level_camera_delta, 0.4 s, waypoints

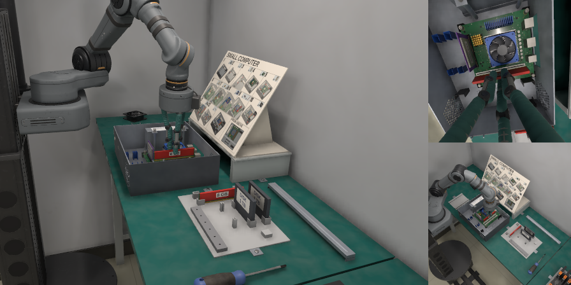R -105 413 1036, -3 99 11, 62 -6 78, 12. Base. Camera 491, 2 35 94, 100 -5 0

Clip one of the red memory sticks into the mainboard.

R501508500499500501495 B500500500
